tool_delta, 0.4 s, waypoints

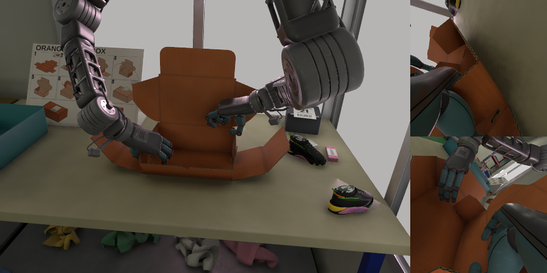R 64 403 881, -23 90 37, -96 -28 8, 25, tips 17 19 106, 16 74 108, 6 44 74, -10 40 66. L -139 465 811, 2 79 61, -99 -5 9, 57, tips 15 -11 125, 21 -84 126, 4 -83 125, -12 -83 122. Base. Camera 495, 2 43 90, 100 -4 0

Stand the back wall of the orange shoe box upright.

R503498504499500501502t504498500i500500501m500500500r501499501 L460499532500490500490t500493499i500506500m500504500r500507500 B500500500
